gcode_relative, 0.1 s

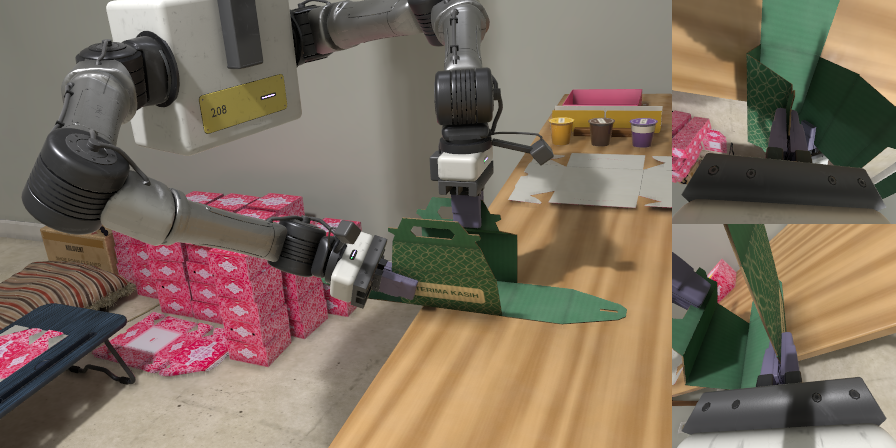R 560 -134 822, 86 41 -31, 27 -88 -40, 1. L 606 -48 905, 0 1 -100, 30 -96 -1, 1. Base. Camera 1110 -820 1282, -65 66 -38, 73 67 -10

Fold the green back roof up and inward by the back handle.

T1 G91 G1 X0.0 Y0.0 Z0.0 A0.0 B0.0 C0.0 S0.0
T2 G91 G1 X0.0 Y0.0 Z0.0 A0.0 B0.0 C0.0 S0.3
